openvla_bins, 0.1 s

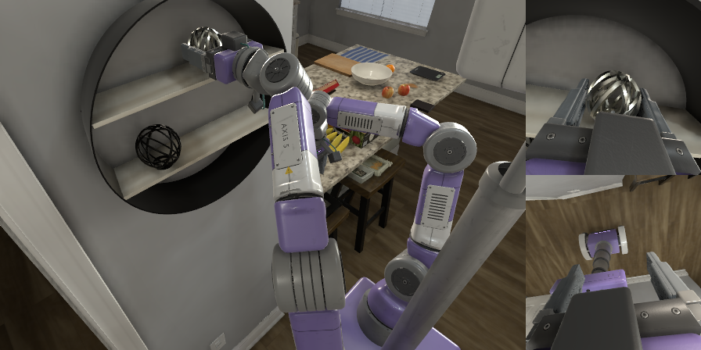R 131 6 935, 1 74 67, 72 -47 51, 94. L -117 -255 646, -70 -47 54, 72 -47 52, 70. Camera 2006, -1 -74 -67

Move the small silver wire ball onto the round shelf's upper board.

128 128 128 128 128 128 255 126 129 131 128 128 128 177
